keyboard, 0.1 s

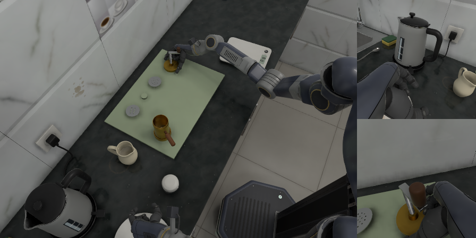R -62 956 838, -57 72 -39, -57 0 82, 57, tips 15 -2 125, 15 96 125, 6 43 74, -10 40 66, -22 39 59. L -129 831 149, -14 71 69, 98 0 21, 26, tips 15 -19 124, 15 -75 125, 6 -44 74, -10 -40 66, -22 -39 60. Base. Camera 1881, -3 87 49, 100 3 0

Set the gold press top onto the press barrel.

R> w1 x8 thumb 0 7 0 index 0 -9 0
